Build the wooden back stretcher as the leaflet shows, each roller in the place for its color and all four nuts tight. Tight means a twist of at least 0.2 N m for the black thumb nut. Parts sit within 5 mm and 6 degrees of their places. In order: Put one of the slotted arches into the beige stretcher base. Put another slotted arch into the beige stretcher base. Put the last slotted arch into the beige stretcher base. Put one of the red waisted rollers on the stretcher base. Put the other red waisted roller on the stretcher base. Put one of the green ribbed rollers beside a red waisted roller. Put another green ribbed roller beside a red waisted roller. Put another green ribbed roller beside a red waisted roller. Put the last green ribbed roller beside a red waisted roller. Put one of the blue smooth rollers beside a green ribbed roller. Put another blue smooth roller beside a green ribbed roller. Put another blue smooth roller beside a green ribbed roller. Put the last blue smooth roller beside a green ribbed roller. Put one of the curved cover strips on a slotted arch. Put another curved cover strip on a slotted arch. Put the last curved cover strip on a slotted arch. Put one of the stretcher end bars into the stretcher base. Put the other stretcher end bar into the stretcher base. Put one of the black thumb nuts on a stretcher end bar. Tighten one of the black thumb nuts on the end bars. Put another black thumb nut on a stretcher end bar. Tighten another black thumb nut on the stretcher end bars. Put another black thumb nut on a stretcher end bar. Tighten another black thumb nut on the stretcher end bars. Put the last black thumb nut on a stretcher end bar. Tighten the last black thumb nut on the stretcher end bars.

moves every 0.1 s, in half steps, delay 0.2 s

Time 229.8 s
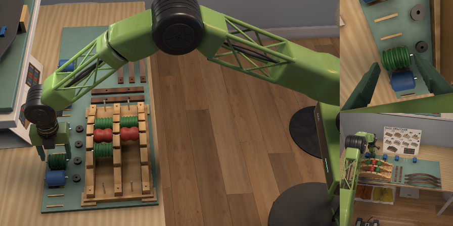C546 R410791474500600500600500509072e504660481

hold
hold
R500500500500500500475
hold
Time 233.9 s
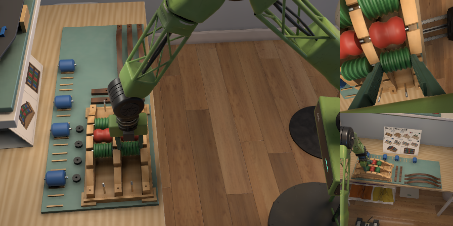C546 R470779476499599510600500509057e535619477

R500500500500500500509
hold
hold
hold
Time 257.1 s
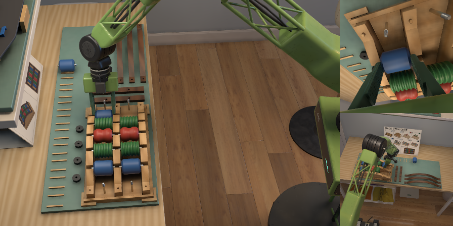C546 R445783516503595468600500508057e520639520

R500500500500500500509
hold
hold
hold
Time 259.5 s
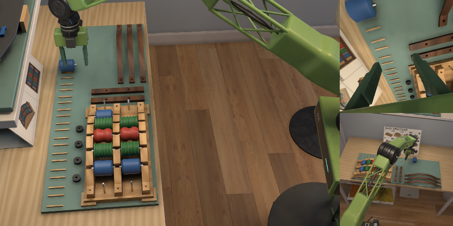C546 R414772569501599489600500509066e513659541

R450522583510498500500
R455536572508500502500
R469548550507500503500
R485548527506500501500
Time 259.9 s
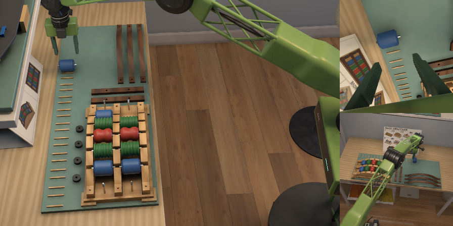C546 R403775587501600497600499509066e507677548

R492530510
R497512502
R500500500501500502500
hold
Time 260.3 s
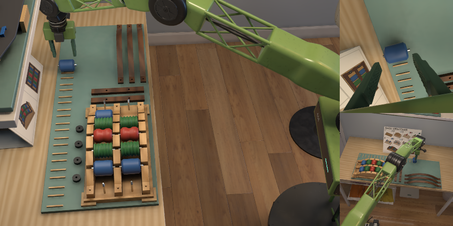C546 R399783593501600500600499509066e503690552

hold
R499526498500500500506
R499548498
R499552498
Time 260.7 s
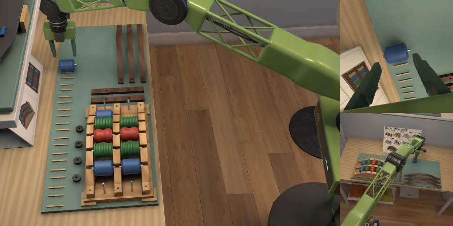C546 R399784593500600500600500509067e503691552

R500532500
R500516500
hold
hold
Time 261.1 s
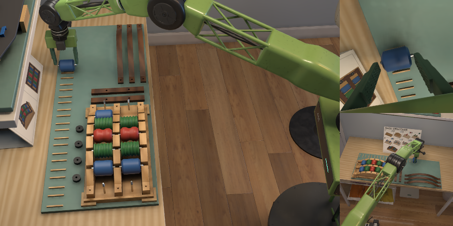C546 R399792593500600500600500509072e502695552

hold
R500500500500500500475
hold
hold
hold
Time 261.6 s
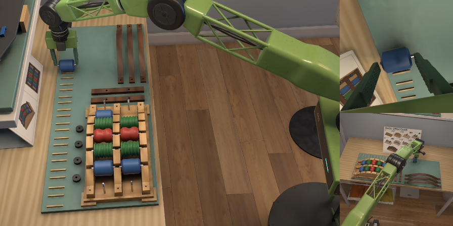C546 R399793593500600500600500509066e502695552

hold
hold
hold
hold
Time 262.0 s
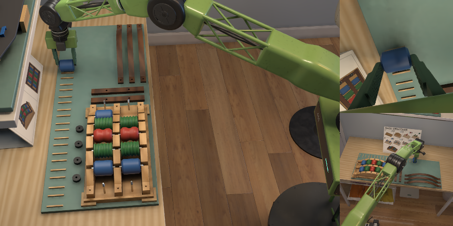C546 R399793593500600500600500509057e502695552

R500476500
R502450499
R509424489497500499500
R522416475494500499500
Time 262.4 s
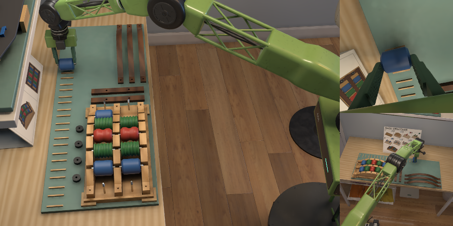C546 R399788593500600500600500509057e503692552

R538424457493500500500
R553442442492498498500
R562462431491498497500
R567474428491500497500
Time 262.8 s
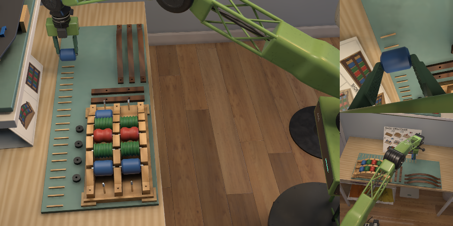C546 R407772583500600495600500510057e509671548

R569484424490500500500
R569492424490500500500
R569498424489500498500
R568498422488500496500
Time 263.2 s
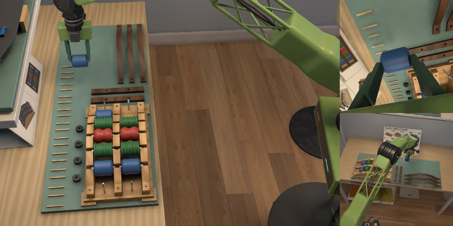C546 R420768569500599489600501510057e516655542

R569498424489500498500
R569500424491500497500
R571500423491500497500
R568500422489500498500
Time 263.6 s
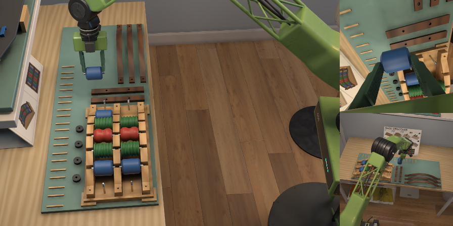C546 R436768552501598481600501510057e524640535

R569498424489500498500
R569498424489500498500
R569500424492498498500
R567504428492498498500
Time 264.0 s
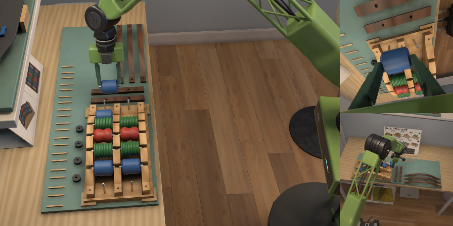C546 R453768533502596473600500509057e532627527

R557522437492500498500
R542540452493500497500
R522546473
R507540493
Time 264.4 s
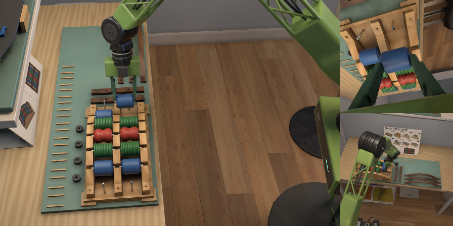C546 R465773519503595468600500510057e534623521

R499524503
hold
hold
R500498500
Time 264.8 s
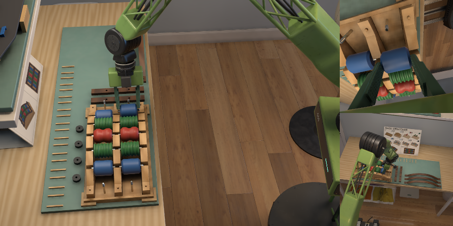C546 R466778518504595468599499510057e531626522

hold
R496500498 B499500500
R492500496 B497499499
R488498493 B494499498
R484498494 B492499498
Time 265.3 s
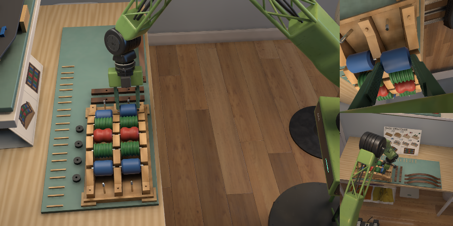C546 R466778517504595468599499510057e531626522

R479498490 B490498498
R474500491498498501500 B488498497
R474500487 B487497496
R471500486 B486497496
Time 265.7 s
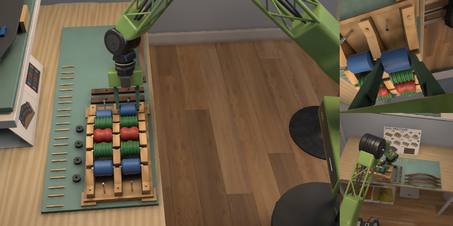C546 R466778518504595468600499510057e533627522

R471500486500498500500 B485498496
R470500485 B485497497
R469500488 B486496496
R469500488 B486497496
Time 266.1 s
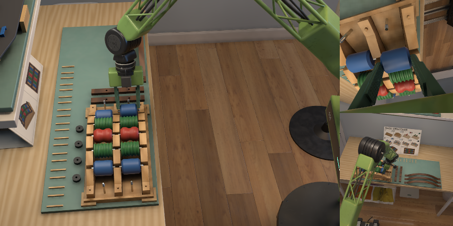C546 R466778517504594467599500510057e537630522

R473500487501498502500 B487498497
R476500488 B489498497
R480500490 B490498497
R484500492 B492498498
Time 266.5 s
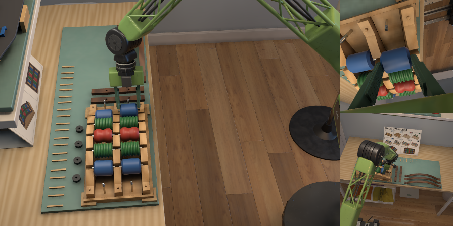C546 R466778518503595468600500510057e542634522

R489498495 B494498499
R492500499
B499500499
hold
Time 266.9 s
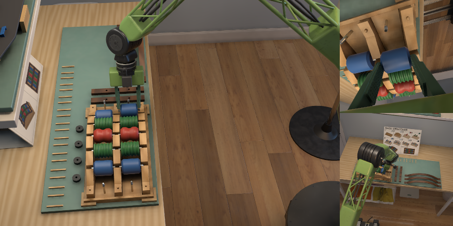C546 R467778518503595468600500509057e543635522

hold
R500500500499498498500
hold
R500500500500500500500
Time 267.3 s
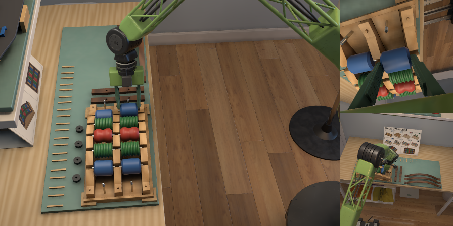C546 R467778518504595468600500510057e543635522

hold
R500498500
hold
hold
R499506498
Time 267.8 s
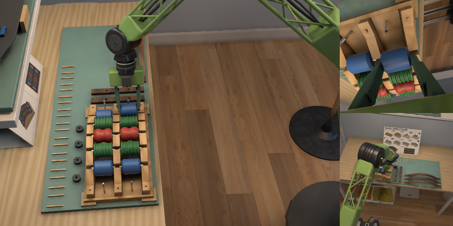C546 R467778518504595468600500510057e543635522

R498514497
R498516497
R499516498
R502516499
R502516499
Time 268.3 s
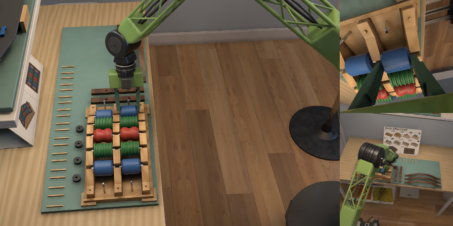C546 R466781518504595468600500510057e542637522

R500510500
hold
hold
R500500500500500500510
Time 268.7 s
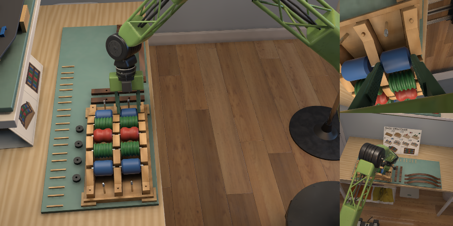C546 R466783518503595467600500510057e541638522

R500500500500500500509
hold
hold
R500498500
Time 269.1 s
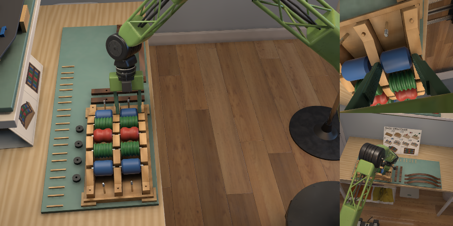C546 R466783518503594467600500510066e541638522

R500478500
R500460500
R500468500
R500490500
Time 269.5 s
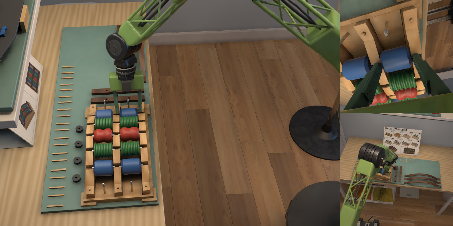C546 R466782518503595467600500510066e542637522

hold
hold
R492500536504500502467
R486500572508500501500
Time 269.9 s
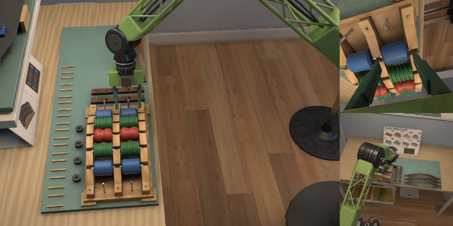C546 R466778518503595467600500510066e543635522

R484502593510500500500
R483502595510500500500
R482502600511500502500
R482502600514500502500
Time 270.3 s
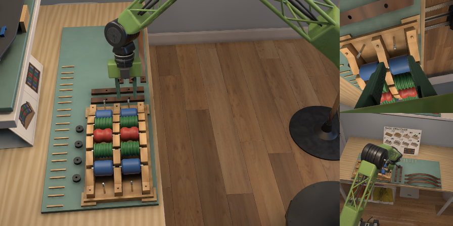C546 R463778533503596473600500510033e543638530

R481500599514500502500
R481500599514500502500
R483502602514502502500
R482502600514502502500
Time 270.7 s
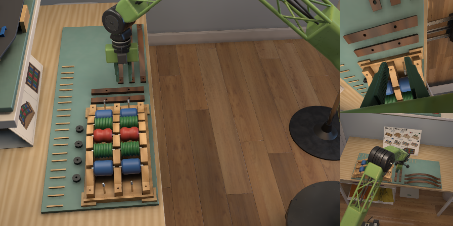C546 R460778553502598481599500510033e543641538

R480500601513500501500
R481500599513500501500
R481504596513500501500
R484504589513500501500
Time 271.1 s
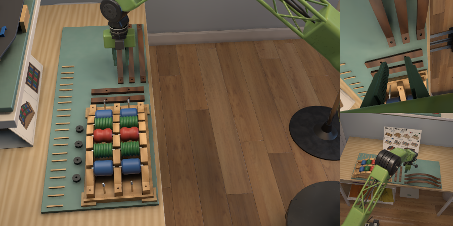C546 R456778575501600490600500509033e542647547

R487516569510500503500
R492528546507500502500
R495520521
R499506506
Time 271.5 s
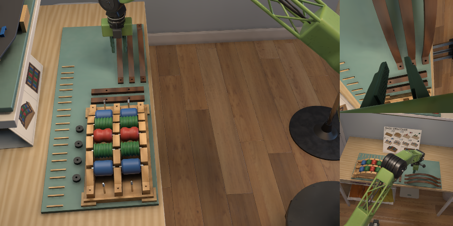C546 R452779595500600498600500509033e541654556

hold
hold
R500528500
R500554500
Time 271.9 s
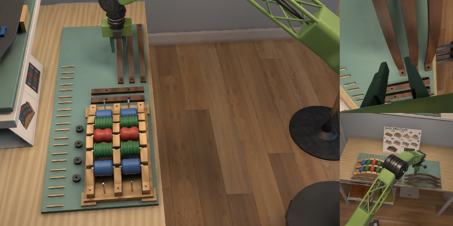C546 R452782597500600500600500509033e540656557

R498556501
R500534500
R500516500
R500508500
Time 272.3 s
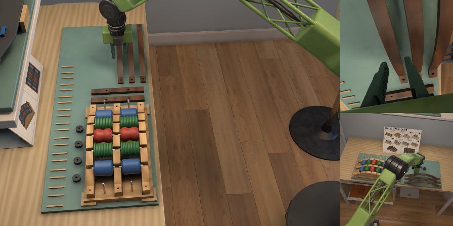C546 R452791598500600500600500509033e538661558

hold
hold
R500500500500500500480
hold
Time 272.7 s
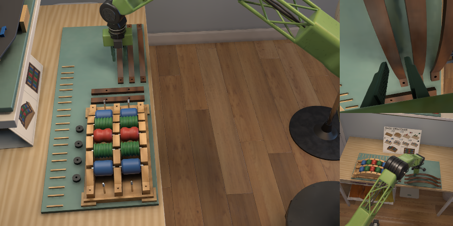C546 R452793598500600500600500509033e537662558

hold
hold
hold
hold
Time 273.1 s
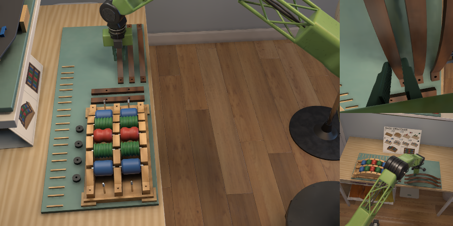C546 R452793598500600500600500509021e537662558

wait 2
R500474500
R500448497
R499420488
R497410475
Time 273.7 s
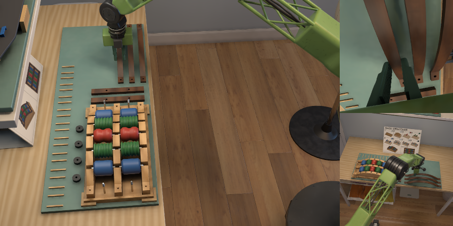C546 R452789598500600500600500509021e539659557

R496412454
R495426432
R492444414
R492456404499500498500
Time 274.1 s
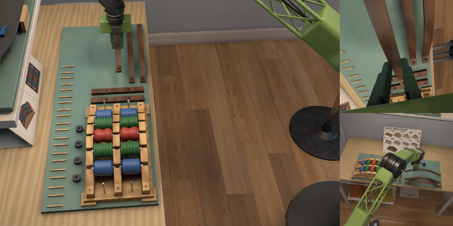C546 R451772592499600500600500509021e543650552

R490472398
R490482398
R491488397
R492492394
